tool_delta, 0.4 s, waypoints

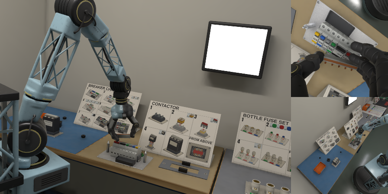R -59 548 1406, 13 99 8, -98 14 -15, 57, tips 0 -48 176, 30 33 177, 0 32 177, -30 54 179. Base. Camera 680, 2 23 97, 99 -11 0

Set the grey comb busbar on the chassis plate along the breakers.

R577498524486513527488t500509499i500502501m500501501r500481498 B500500500
